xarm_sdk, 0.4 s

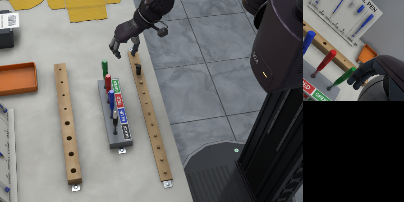R 446 -218 181, 0 2 -100, 100 -5 0, 31, tips 13 17 105, 20 61 105, 5 62 105, -8 34 55, -17 33 50. Base. Camera 670 664 1146, -21 -57 -80, -96 27 6
arm.set_servo_cartesian([445.8, -217.7, 181.2, 179.8, -0.9, 87.0])
arm.set_gripper_position(331)
arm.move_thumb(12.5, 17.2, 104.9)
arm.move_index(19.8, 61.0, 105.2)
arm.move_middle(5.5, 61.5, 105.3)
arm.move_ring(-8.1, 33.6, 55.1)
arm.move_little(-17.5, 32.6, 49.7)
base.move(0.0, 0.0, 0.0)

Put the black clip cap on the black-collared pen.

arm.set_servo_cartesian([399.6, -259.2, 104.2, 179.9, -0.1, 87.0])
arm.set_gripper_position(335)
arm.move_thumb(12.5, 17.3, 105.0)
arm.move_index(19.8, 60.9, 105.3)
arm.move_middle(5.4, 62.4, 105.2)
arm.move_ring(-8.2, 33.9, 54.7)
arm.move_little(-18.1, 32.7, 49.2)
base.move(0.0, 0.1, 0.0)
